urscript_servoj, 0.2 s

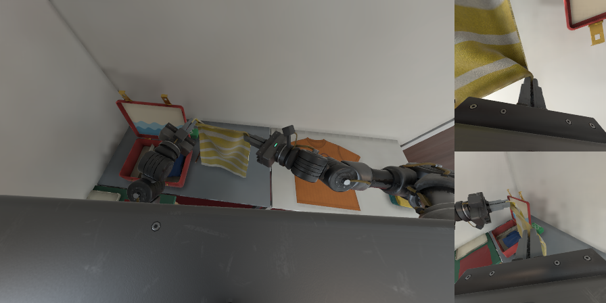R joints 43 48 -87 140 14 -40 45, 419 -54 419, 59 76 -28, 79 -61 0, 3. L joints -12 4 -7 139 -15 -46 162, 476 156 418, 94 -31 -17, 35 80 49, 3. Torso joints 944. Base. Head 3 61. Camera 114 4 862, 48 3 -87, 5 -100 0
servoj([0.7512, 0.8328, -1.5119, 2.4398, 0.2446, -0.6962, 0.7832]) # right
rq_move(249) # right
servoj([-0.2011, 0.0680, -0.1238, 2.4290, -0.2694, -0.7985, 2.8300]) # left
rq_move(249) # left
set_torso([0.944])
set_base([0.000, 0.000, 0.0000])
set_head([0.0534, 1.0659])

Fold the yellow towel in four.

servoj([0.7419, 0.8352, -1.5105, 2.4423, 0.2521, -0.6923, 0.7739]) # right
rq_move(255) # right
servoj([-0.2051, 0.0613, -0.1208, 2.4285, -0.2648, -0.7971, 2.8170]) # left
rq_move(253) # left
set_base([0.000, 0.000, -0.0001])
